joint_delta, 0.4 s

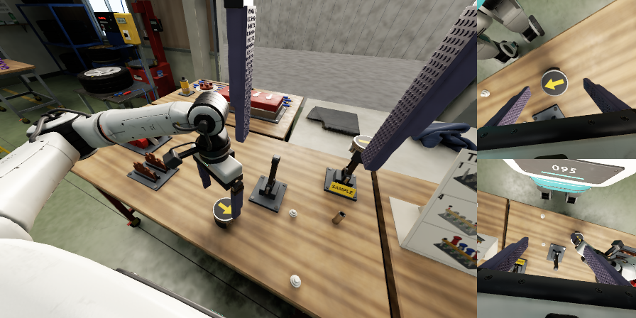R joints 142 11 -92 88 141 -98 80, 305 8 403, 0 0 -100, 0 100 0, 128. L joints 78 44 -74 122 -93 102 -131, 370 160 118, -1 0 -100, 46 89 0, 122. Torso joints 386. Base. Head 19 44. Camera 148 27 510, 68 24 -69, 33 -94 0

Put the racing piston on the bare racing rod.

R501499501498501498499500 L481484480493464478482493 T499 B500500500
